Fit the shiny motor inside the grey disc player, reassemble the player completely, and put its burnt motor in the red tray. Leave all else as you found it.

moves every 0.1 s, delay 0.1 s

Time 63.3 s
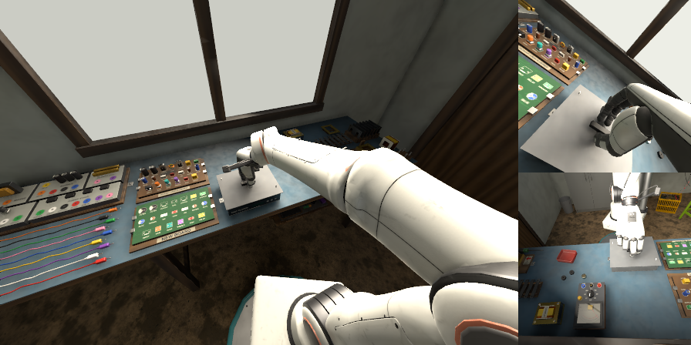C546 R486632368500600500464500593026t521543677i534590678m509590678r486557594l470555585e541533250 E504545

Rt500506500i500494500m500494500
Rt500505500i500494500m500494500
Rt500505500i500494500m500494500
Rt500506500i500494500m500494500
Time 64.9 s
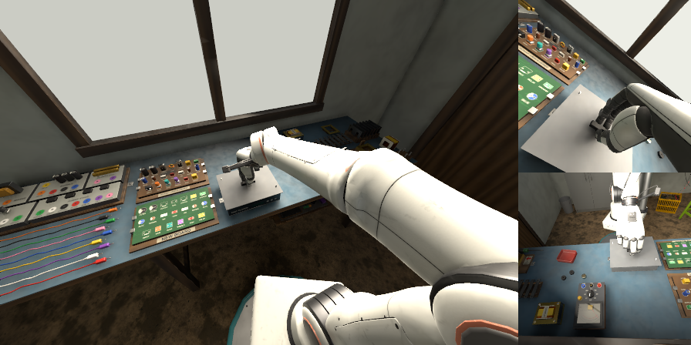C546 R485632368500600500464500593008t521551676i534581678m509581678r486558584l470558575e541533250 E504545

R501495500
R501490500r499502498l500501499
R501485500
R501481500
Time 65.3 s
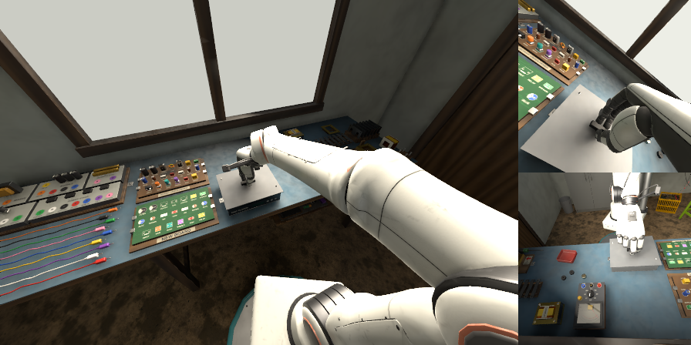C546 R486631367500600500464500593008t521551676i534581678m509581678r486559581l469559573e541533249 E504545

R500477500
R500474501
R499474503
R496478510
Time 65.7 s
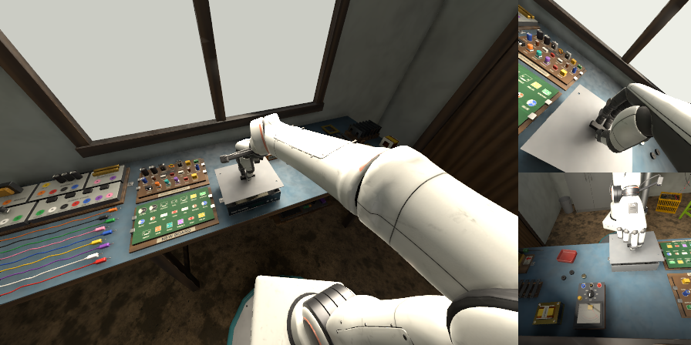C546 R485622368500600500464500593008t521551676i534581678m509581678r486560580l469560573e542533247 E504545

R491485522
R486492532
R484496536
R483497539
